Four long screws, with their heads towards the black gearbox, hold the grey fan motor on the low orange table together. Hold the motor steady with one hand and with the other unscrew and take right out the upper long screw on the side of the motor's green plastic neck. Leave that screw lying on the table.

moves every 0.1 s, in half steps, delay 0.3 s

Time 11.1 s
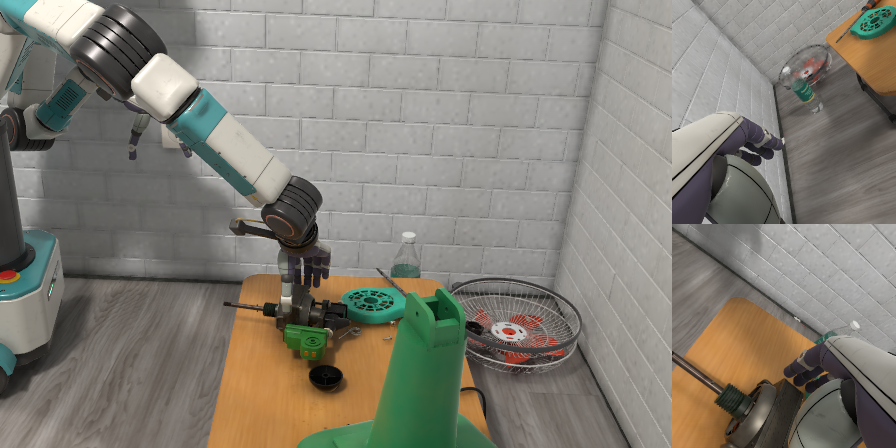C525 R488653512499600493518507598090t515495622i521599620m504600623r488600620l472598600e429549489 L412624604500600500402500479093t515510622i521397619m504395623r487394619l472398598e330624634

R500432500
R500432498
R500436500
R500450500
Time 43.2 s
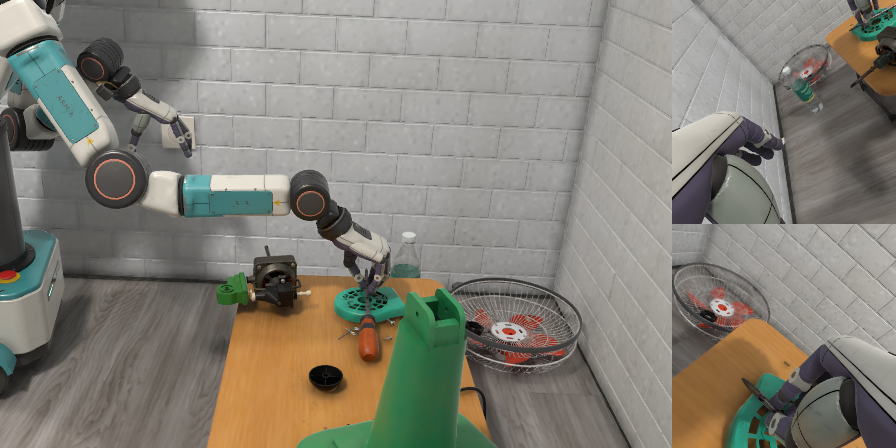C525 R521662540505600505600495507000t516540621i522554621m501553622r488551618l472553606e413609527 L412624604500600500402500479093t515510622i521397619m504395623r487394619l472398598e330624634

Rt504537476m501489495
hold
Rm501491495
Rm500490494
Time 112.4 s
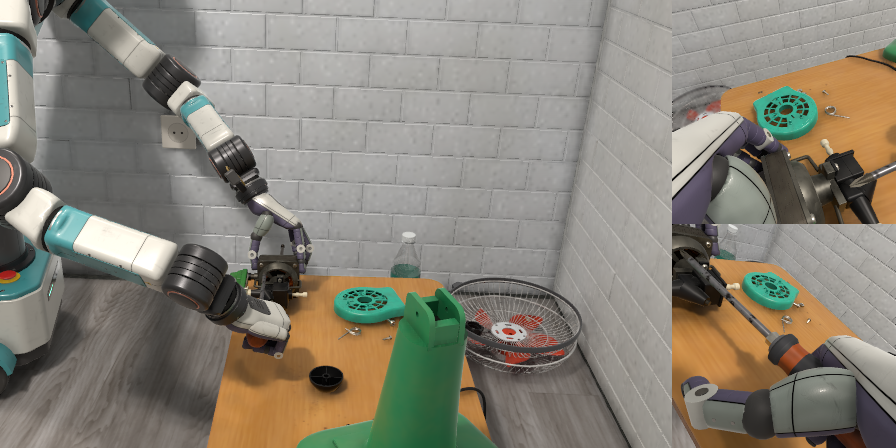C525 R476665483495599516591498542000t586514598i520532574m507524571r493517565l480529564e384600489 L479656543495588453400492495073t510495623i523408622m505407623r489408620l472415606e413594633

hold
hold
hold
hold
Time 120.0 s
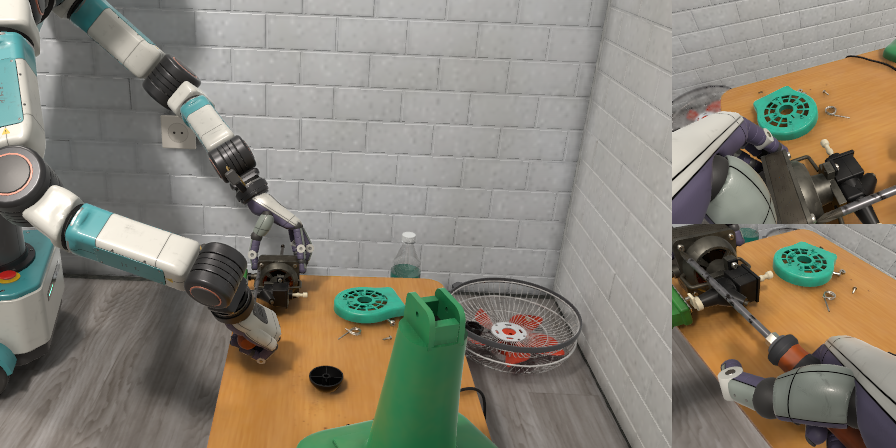C525 R467670493464590523588525540000t576544602i521531574m507524571r493517565l480529565e389599490 L479656543496588453400492495073t510495623i523407622m505407623r489408620l472415606e413594633

Ri500501500l502500500
Rl503500500
Ri501501500l503500500
hold
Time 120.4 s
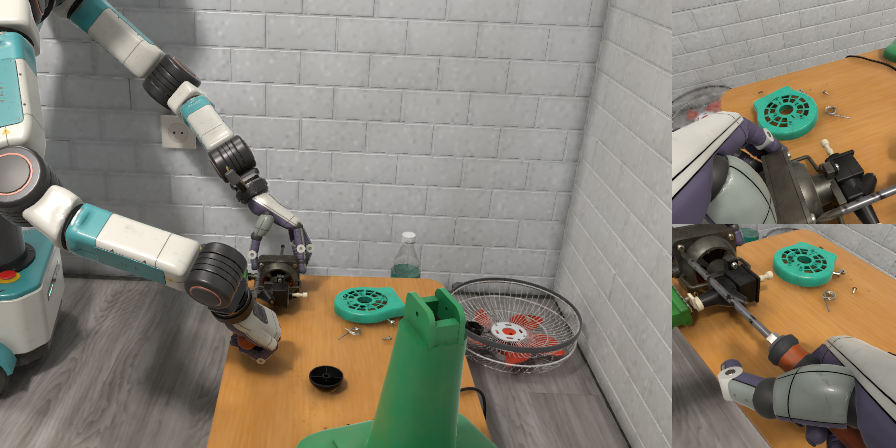C525 R467670493464590523588525540000t576544602i519531574m507524571r493517565l480529564e389599490 L479656543496588453400492495073t510495623i523407622m505407623r489408620l472415606e413594633

Ri500501498l503500499
Ri499500498l502500498
hold
hold
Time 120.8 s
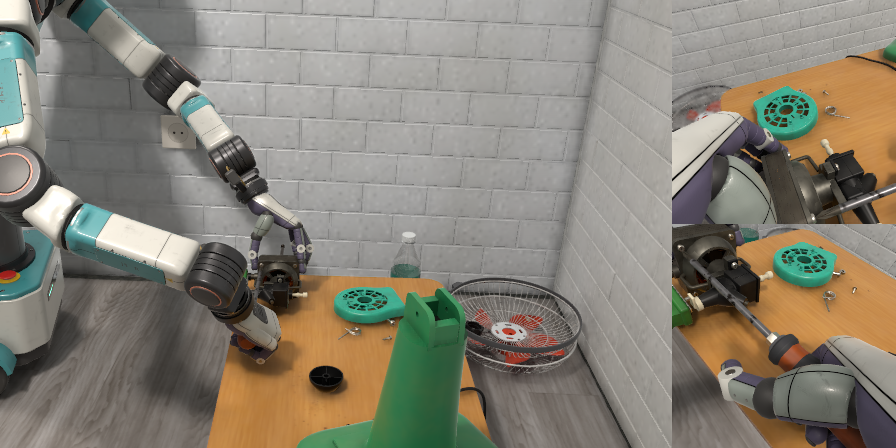C525 R467670493464590523588525540000t576544602i520532574m507524571r493517565l481528565e389599490 L479656543496588453400492495073t510495623i523407622m505407623r489408620l472415606e413594633

hold
hold
hold
hold
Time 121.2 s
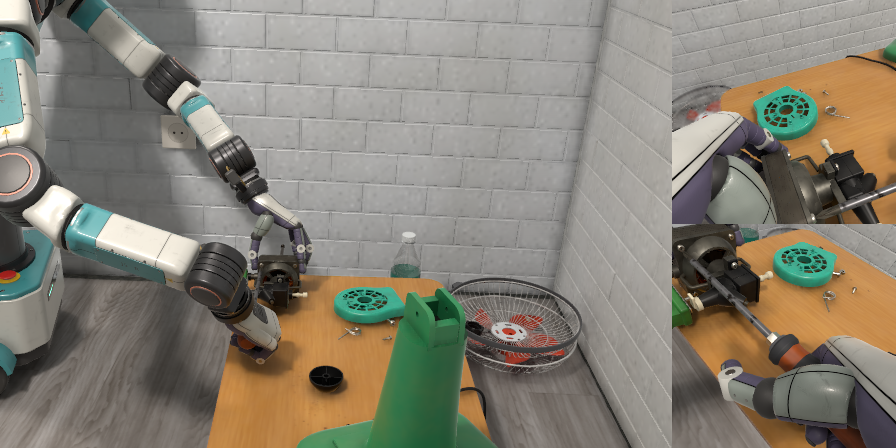C525 R467670493464590523588525540000t576544602i519532574m507524571r493517565l481528565e389599490 L479656543496588453400492495073t510495623i523407622m505407623r489408620l472415606e413594633

hold
hold
hold
hold
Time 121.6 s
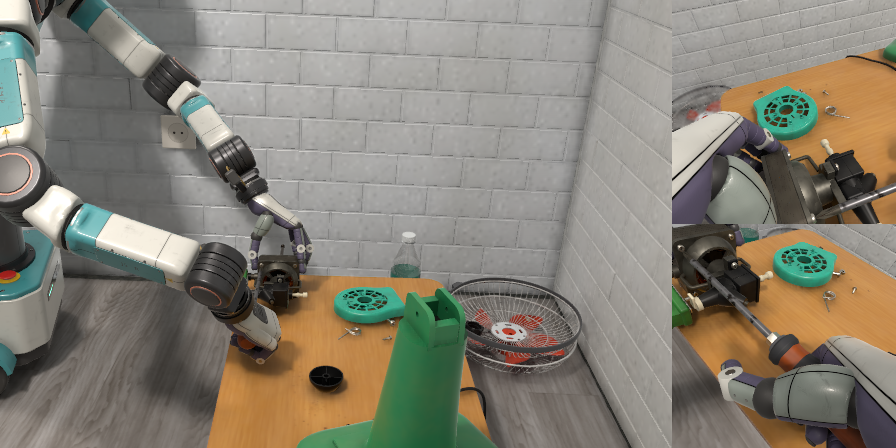C525 R467670493464590523588525540000t576544602i519532574m507524571r493517565l481528565e389599490 L479656543496588453400492495073t510495623i523407622m505407623r489408620l472415606e413594633

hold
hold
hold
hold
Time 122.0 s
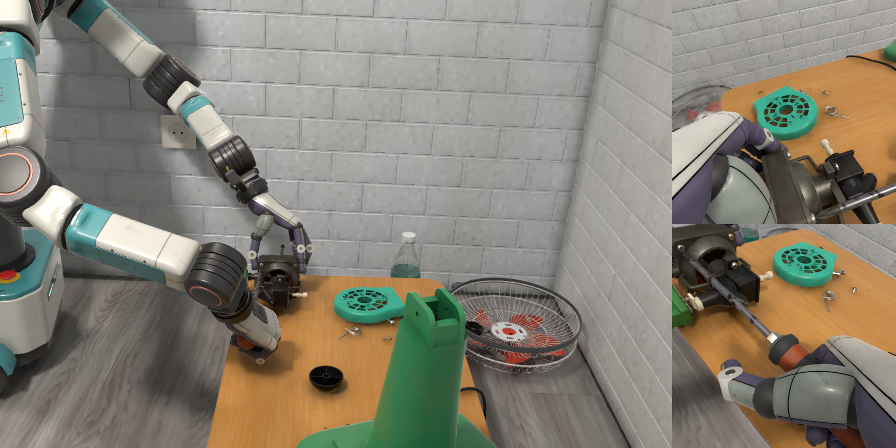C525 R467670493464590523588525540000t576544602i519532574m507524571r493517565l481528565e389599490 L479656543496588453400492495073t510495623i523407622m505407623r489408620l472415606e413594633

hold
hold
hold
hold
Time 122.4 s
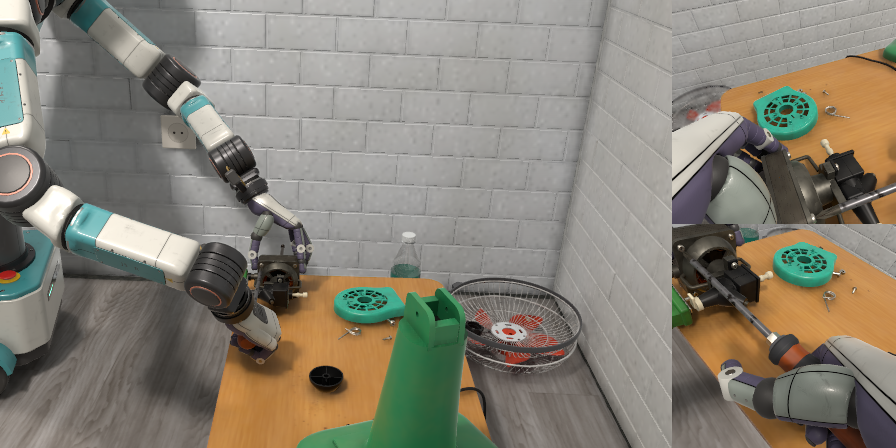C525 R467670493464590523588525540000t576544602i519532574m507524571r493517565l481528565e389599490 L479656543496588453400492495073t510495623i523407622m505407623r489408620l472415606e413594633

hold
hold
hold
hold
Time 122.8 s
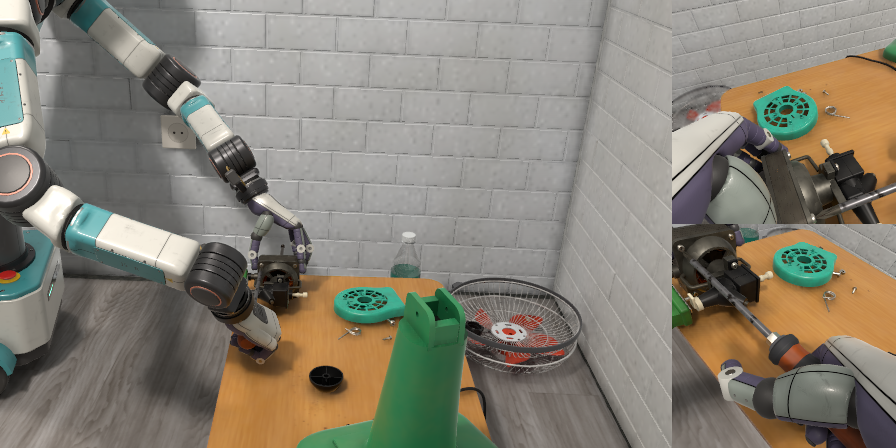C525 R467670493464590523588525540000t576544602i519532574m507524571r493517565l481528565e389599490 L479656543496588453400492495073t510495623i523407622m505407623r489408620l472415606e413594633

Lt501453486i498535498r500506500
hold
hold
hold
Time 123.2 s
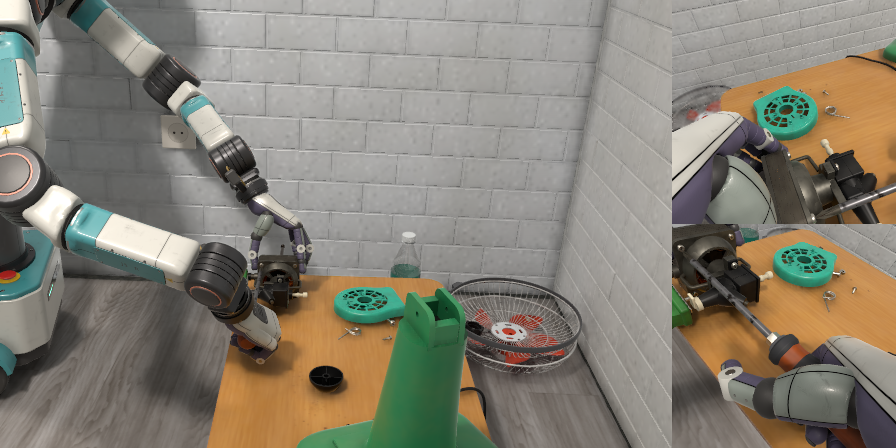C525 R467670493464590523588525540000t576544602i519532574m507524571r493517565l481528565e389599490 L479656543496588453400492495073t510495623i523407622m505407623r489408620l472415606e413594633

Lt501453487r499507501
hold
hold
hold
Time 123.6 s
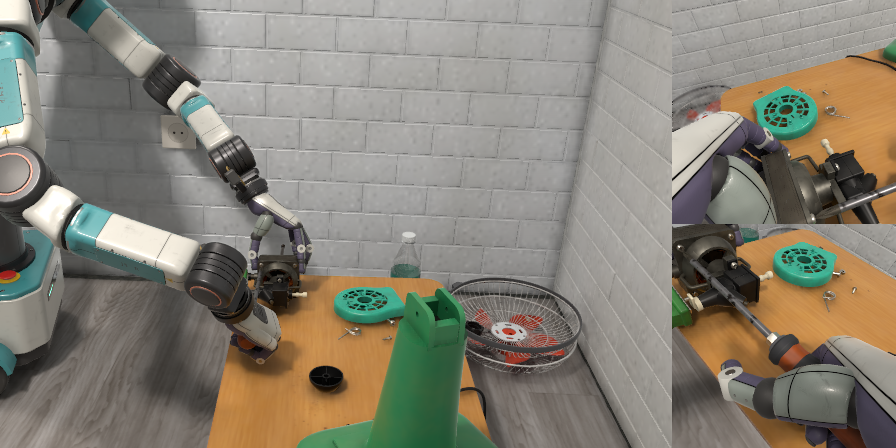C525 R467670493464590523588525540000t576544602i519532574m507524571r493517565l481528565e389599490 L479656543495588453400492495072t510495623i523408622m505407623r490408619l472415606e413594633

hold
hold
hold
hold
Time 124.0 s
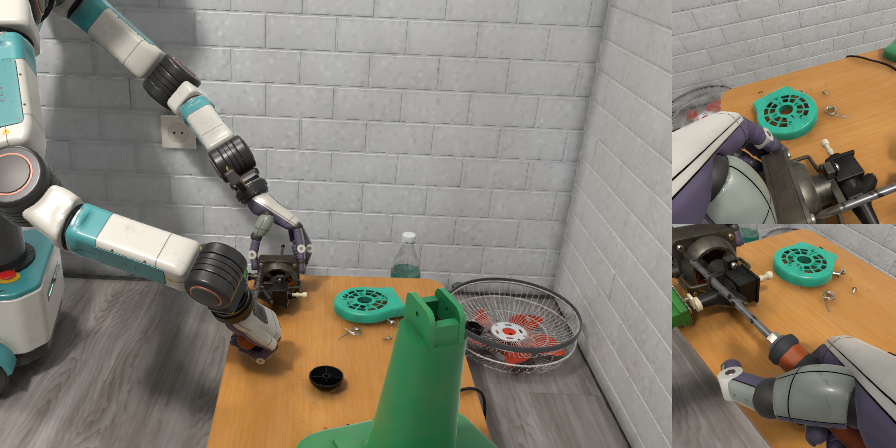C525 R467670493464590523588525540000t576544602i519532574m507524571r493517565l481528565e389599490 L479656543495588453400492495072t510495623i523408622m505408623r490408620l472415606e413594633

hold
hold
hold
hold
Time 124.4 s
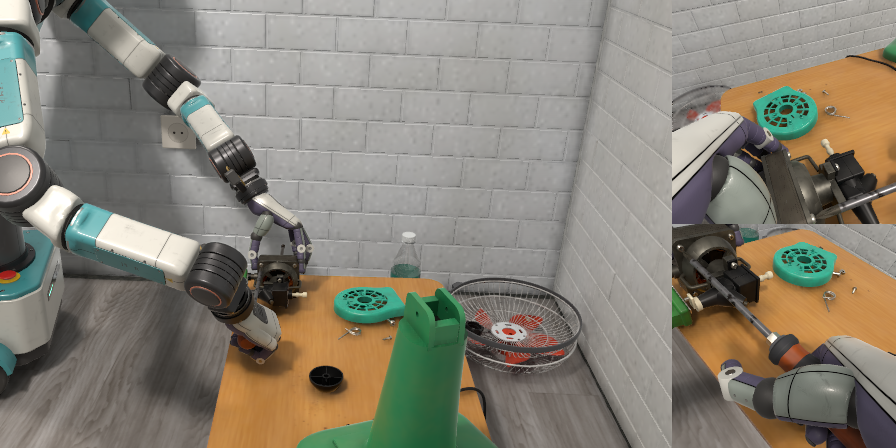C525 R467670493464590523588525540000t576544602i519532574m507524571r493517565l481528565e389599490 L479656543495588453400492495072t510495623i523408622m505408623r490408620l472415606e413594633

hold
hold
hold
hold
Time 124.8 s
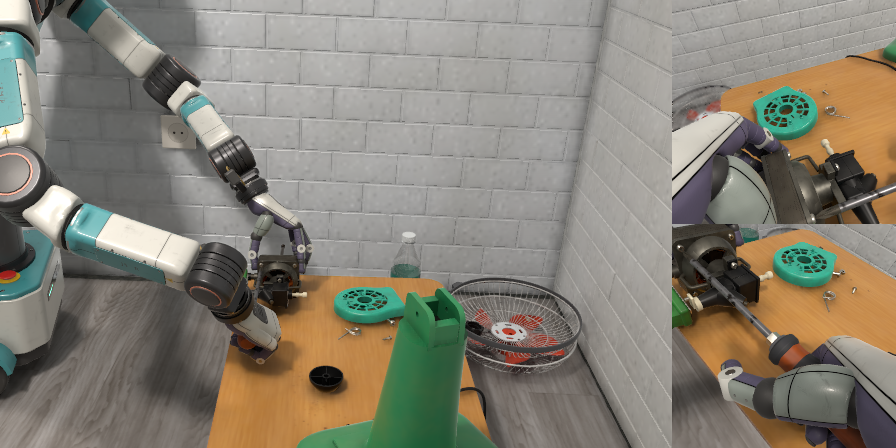C525 R467670493464590523588525540000t576544602i519532574m507524571r493517565l481528565e389599490 L479656543495588453400492495072t510495623i523408622m505408623r490408620l472415606e413594633

hold
hold
R500498500502500500500
R500498500504500500500
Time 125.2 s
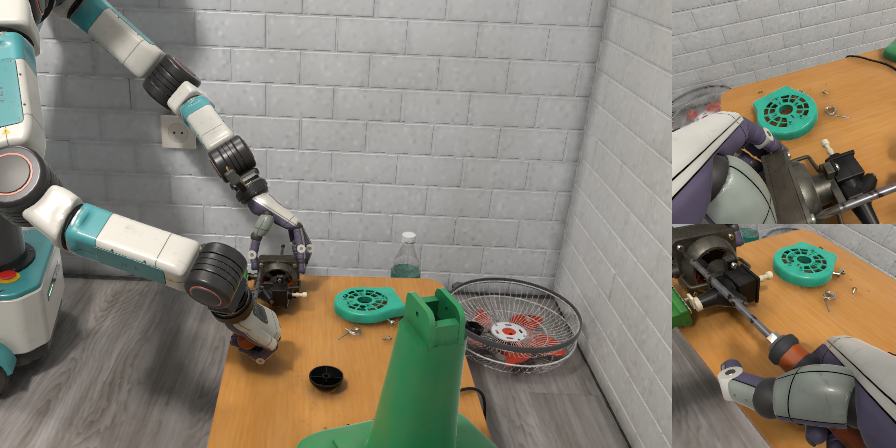C525 R467670493464590523588525540000t576544602i519532574m507524571r493517565l481528565e389599490 L479656543495588453400492495072t510495623i523408622m505408623r490408620l472415606e413594633

hold
hold
hold
Lt502452487r498506500
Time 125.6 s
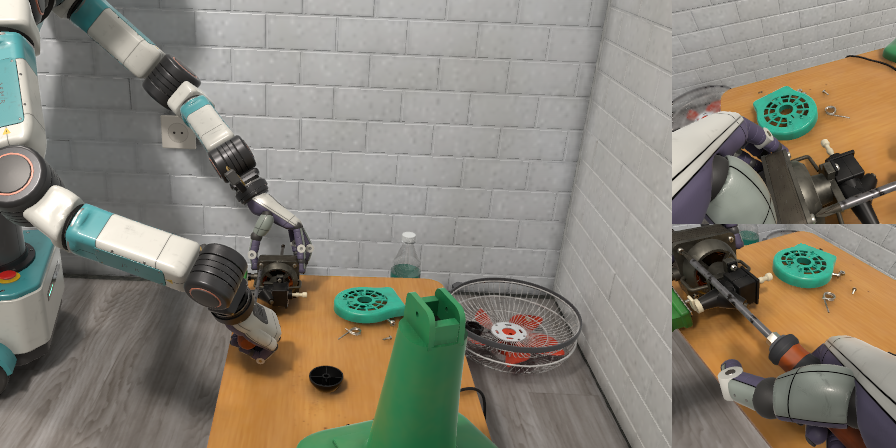C525 R467670493464590525588525540000t576544602i519532574m507524571r493517565l481528565e389599490 L479656543495588453400492495072t510495623i523408622m505408623r490408620l472415606e413594633

hold
hold
hold
Lr499508501
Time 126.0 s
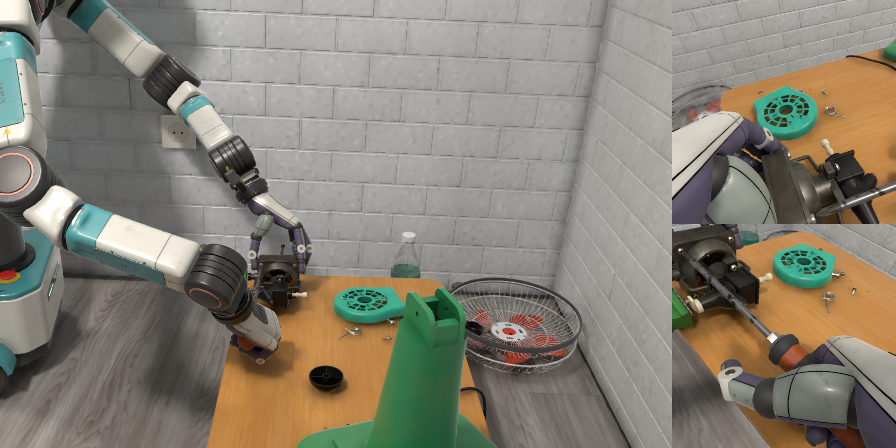C525 R467670493464590525588525540000t576544602i519532574m507524571r493517565l481528565e389599490 L479656543495588453400492495072t510495623i523408622m505408623r489408620l472415606e413594633

hold
hold
hold
Lr499506500
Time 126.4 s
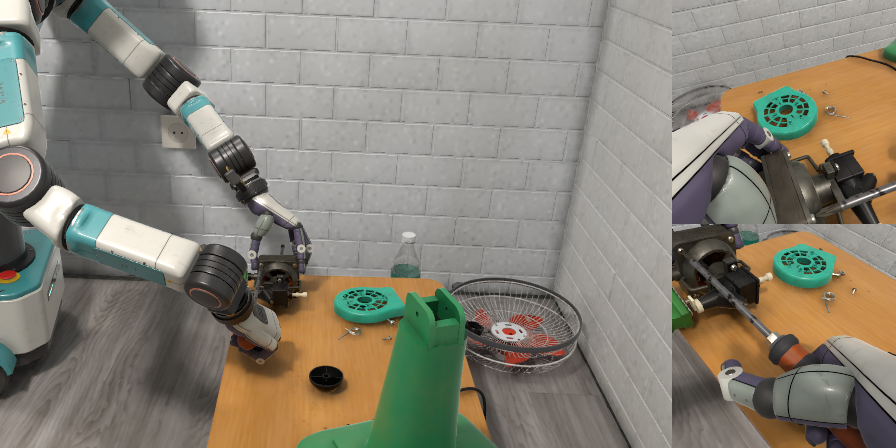C525 R467670493463590525588525540000t576544602i519532574m507524571r493517565l481528565e389599490 L479656543495588453400492495072t510495623i523408622m505408623r489408620l472415606e413594633

hold
hold
Lr499507501
hold
